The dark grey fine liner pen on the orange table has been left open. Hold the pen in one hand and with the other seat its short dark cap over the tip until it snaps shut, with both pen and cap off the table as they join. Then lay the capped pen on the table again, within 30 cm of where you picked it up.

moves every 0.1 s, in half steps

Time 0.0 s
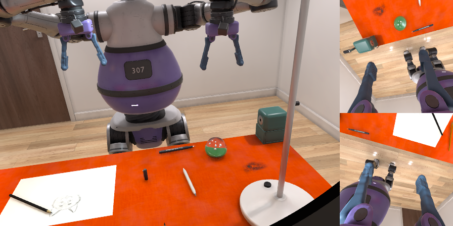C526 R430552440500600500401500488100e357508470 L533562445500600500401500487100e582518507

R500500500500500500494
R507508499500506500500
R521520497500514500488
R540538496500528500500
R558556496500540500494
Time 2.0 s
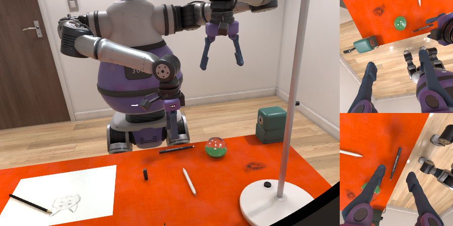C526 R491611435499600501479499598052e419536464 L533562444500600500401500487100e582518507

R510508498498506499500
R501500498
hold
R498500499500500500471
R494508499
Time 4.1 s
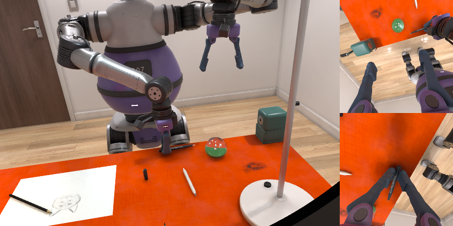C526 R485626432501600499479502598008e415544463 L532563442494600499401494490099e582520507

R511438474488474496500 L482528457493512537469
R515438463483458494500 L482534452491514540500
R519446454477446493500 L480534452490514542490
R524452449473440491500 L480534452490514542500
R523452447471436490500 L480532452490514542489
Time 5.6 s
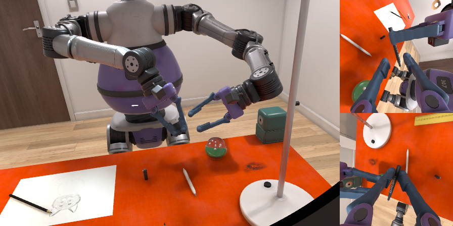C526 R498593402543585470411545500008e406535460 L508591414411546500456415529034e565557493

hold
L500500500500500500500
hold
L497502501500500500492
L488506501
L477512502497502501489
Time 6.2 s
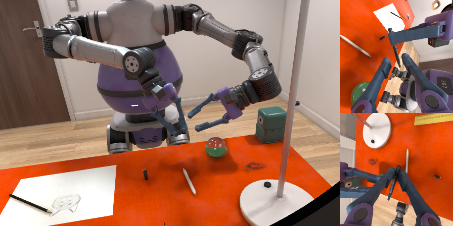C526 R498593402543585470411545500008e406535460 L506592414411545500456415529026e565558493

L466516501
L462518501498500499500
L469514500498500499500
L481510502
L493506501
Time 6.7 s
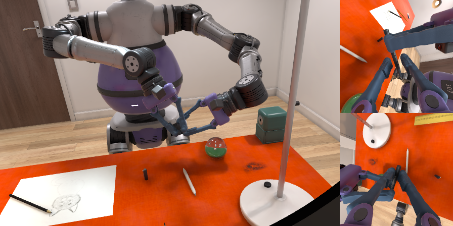C526 R498593402543585470411545500008e407535460 L498595414411545500457415531022e562561492

hold
L500500500
L500500500500500500478
hold
hold
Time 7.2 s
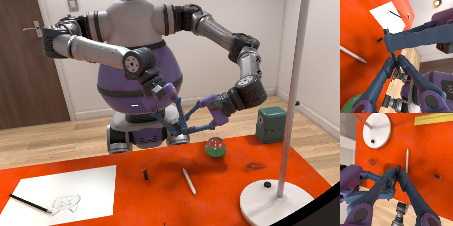C526 R498593402543585470411545500008e406535460 L498596414411545500457415531008e562561492

hold
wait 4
R500500500500500500522
hold
hold
hold
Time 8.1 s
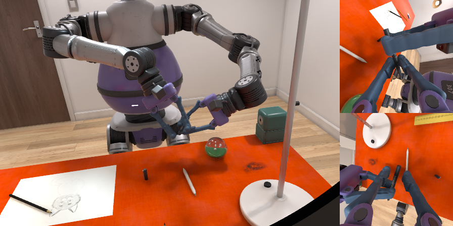C526 R498593402543585470411545500030e407535460 L498596414411545500457415531008e562561492

hold
hold
R496494503
R490482506
R477484506502498505500
R461498505504494513500
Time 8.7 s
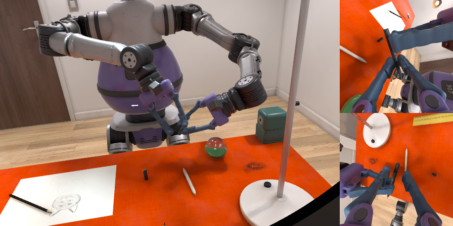C526 R495590403542586471410544500030e404533460 L498596414411545500457415531008e562561492

R448524500508490524503 L500500500506496501500
R435554491511488535503 L500500500518492500500
R430574487513486540503 L501500498532484498500
R429580486513486540503 L501500498547474499500e505488498
R434570489510488537503 L500500500558470500500
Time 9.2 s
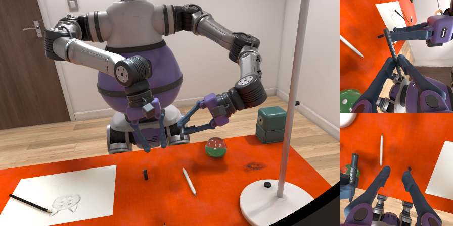C526 R478605401515597484401514492030e409538461 L498596414411545500455411504008e562559492

R446556491508492529503 L500500500563468500500
R465536493504496518503 L500500500564468499500
R486516497501498507500 L500498500563468500500
L500500500563468500500
L500500500564468499500
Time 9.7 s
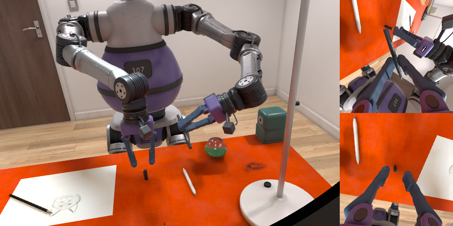C526 R470614400502599488401500487033e414543463 L498596414411545500464429440008e563558491

L500500500563468500500
L500500500561470500500e498502499
L500500500552474500500
L500500500540480500500
L500500500525488499500
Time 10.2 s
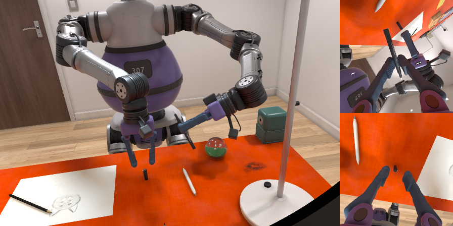C526 R470614400502599488401500487033e414543463 L498596414411545500485470406008e563557491

hold
hold
hold
R500514500500500500494
R500532500500500500491
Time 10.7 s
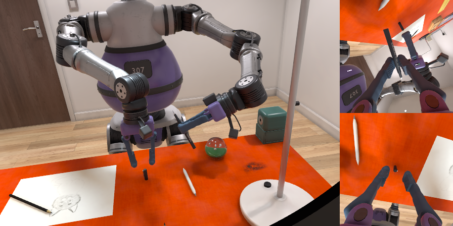C526 R470615400502599488401500488033e414543463 L498596414411546500487474404008e562557491

R502546501
R504550502
R502538501
R500522500
R500510500
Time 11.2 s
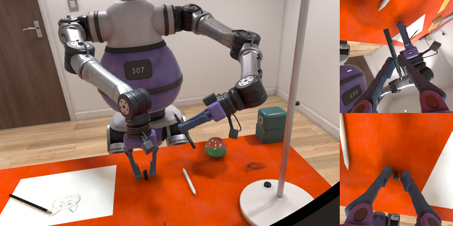C526 R470625400502599488401500487024e418550465 L498596414411546500486474404008e562557491

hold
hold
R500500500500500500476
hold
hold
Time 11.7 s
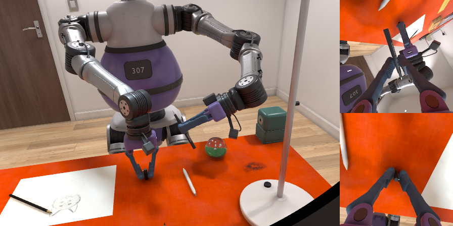C526 R470626400502599488401500487010e419550465 L498596414411546500486474404008e562557491

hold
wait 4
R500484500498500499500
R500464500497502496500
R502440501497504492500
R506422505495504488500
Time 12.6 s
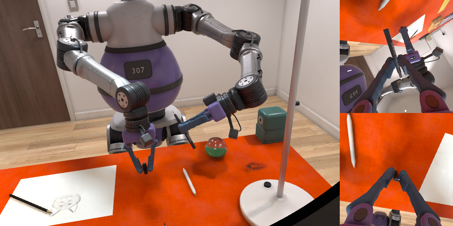C526 R470618400505599486401503489011e412545462 L498596414411545500486474404008e562557491

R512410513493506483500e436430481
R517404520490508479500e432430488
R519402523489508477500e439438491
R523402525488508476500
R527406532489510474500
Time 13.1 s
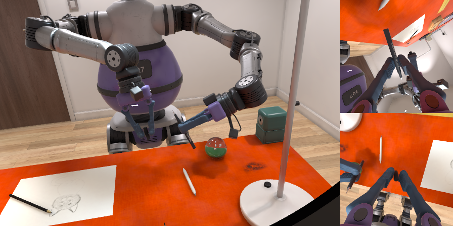C526 R475591405522594474402522495012e394526459 L498596414411545500486474404008e562557491

R533414537487510473500
R541432543487510473500
R547454549488510476500
R545484539491506482500
R541510525495504488500
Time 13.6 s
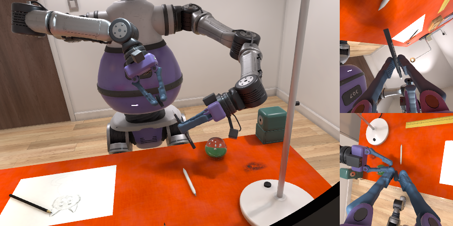C526 R486576417540583461410543499010e388517460 L498596414411545500486474404008e562557491

R531518514
R521514508499500497500
R510508503
hold
R500500500
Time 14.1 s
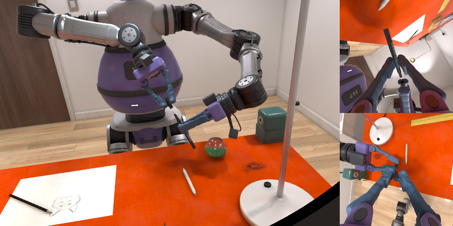C526 R491579419542581460411546500010e392519460 L498596414411546500486474404008e562557491

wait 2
R499504497
R500508496
R505512496
R507512495
R507514495
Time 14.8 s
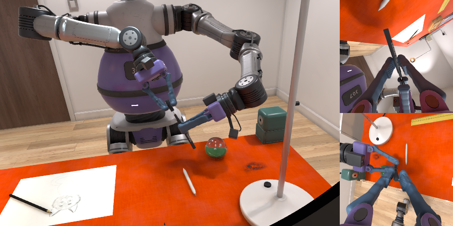C526 R492581418542582460411545500010e393520460 L498596414411546500486474404008e562557491

R506514496
R506512496
R507512495
R507514495
R507516495
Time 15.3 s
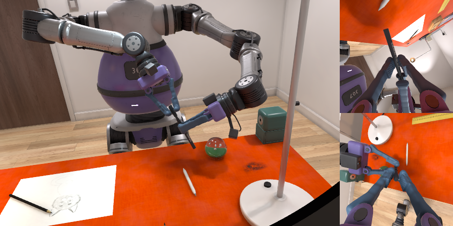C526 R494585417542582460411546500010e395523460 L498596414411546500486474404008e562557491

R508516493
R507516495
R507516495
R507516495
R505514496
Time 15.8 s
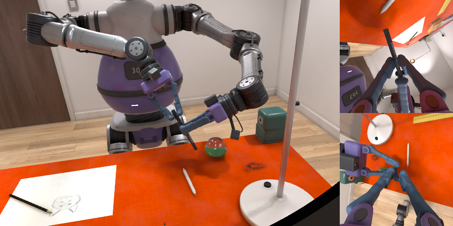C526 R496588416542581460411546500010e397525459 L499597413411546499487474404008e562557491

hold
hold
R496500500
R491490504500500500519
R494492504 L495492502499500502500
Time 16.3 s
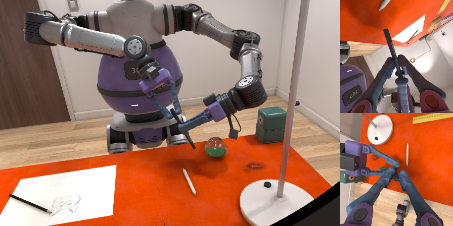C526 R495586416542581460411546499014e396524459 L498596414411546500487474404008e562557491

R499496502
hold
hold
R493488505
R486476511500500500503
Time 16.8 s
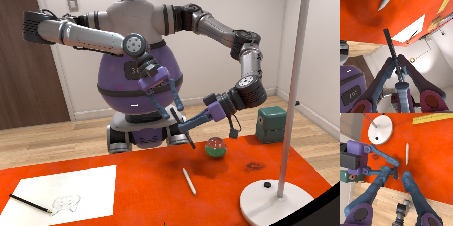C526 R494584417542581460411546499032e395523460 L498596414411545500487474404008e563557491

R469468513 L499504502499502493500
R450466515 L498510504497504483500
R429472507 L497516505496506473500
R415484499e420482511 L499520506494508463500
R408490496e416486515 L501522507494510459500
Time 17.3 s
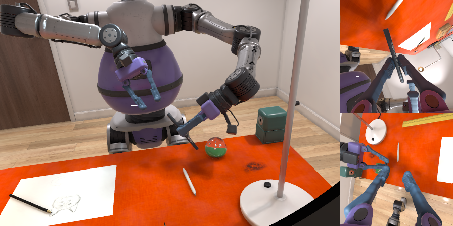C526 R476578419542581460411546500032e379517461 L498600415424565502476475406008e563552490

R407490493e414494519 L500524509494510459500
R407492493e417500523 L498522508494510459500
R413494494e424500526 L499522506494510459500
R432494497 L501522507494510459500
R454494497 L501522507494510459500
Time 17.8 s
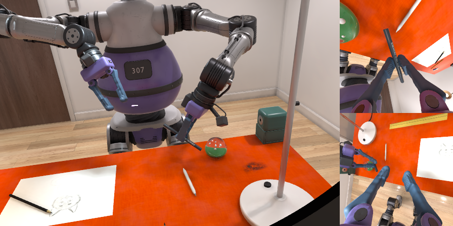C526 R453575417542581460411546499032e357517467 L498606417455589504458483411008e559543486

R477498497 L501520507494510459500
R494500499 L501522507494510459500
L501526507495510461500
L499534506495508466500
L499550506496506473500
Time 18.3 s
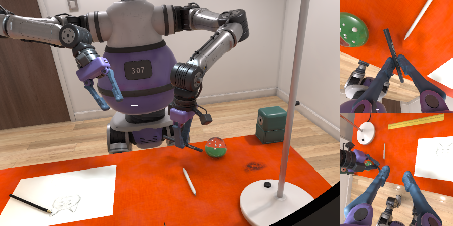C526 R452575417542581460411546499032e355517468 L497614419490599502447496415008e549538481

L499562506497506479500
L500562504498504486500
L499550502497502492500
L499532502
L500518500
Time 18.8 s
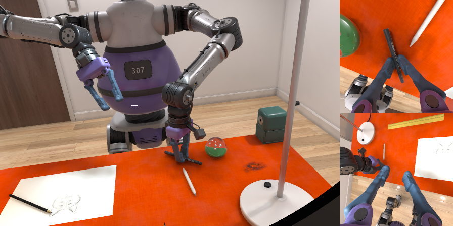C526 R452575417542581460411546500032e355517468 L497628420499600500444500417008e543544479

hold
hold
hold
L500500500500500500516
hold
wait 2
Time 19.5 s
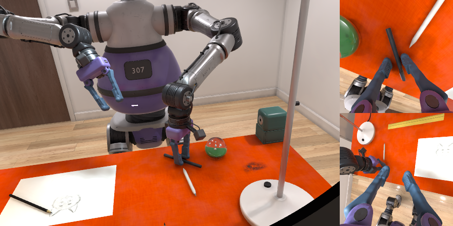C526 R452575417542581460411546500032e355517468 L497628419499600500444500417024e543544479

L501498503500500500503
L501488503e503486499
L503468504500500500505e509474500
L502442510e519462503
L502428514e524456506
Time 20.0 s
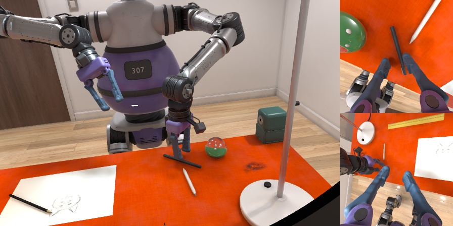C526 R452575417542581460411546500032e355517468 L498621421499600500444500417032e546539479

L503426517e525458508
L502446514e517468506
L502478505
hold
hold
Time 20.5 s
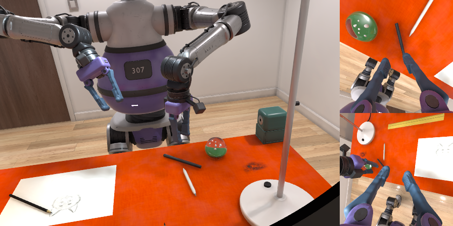C526 R452575417542581460411546500032e355517468 L498609423499600500444500417032e550532481

hold
hold
hold
hold
hold
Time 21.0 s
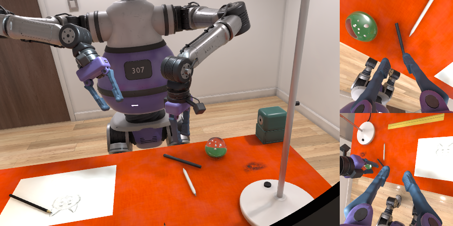C526 R452575417542581460411546500032e355517468 L498609423499600500444500417032e550532481

hold
hold
hold
hold
hold
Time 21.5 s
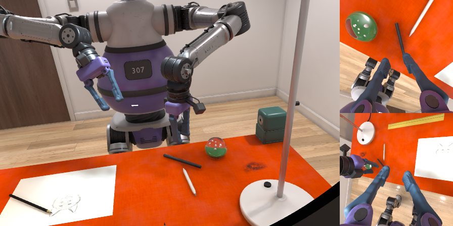C526 R452575417542581460411546500032e355517468 L498609423499600500444500417032e550532481

done
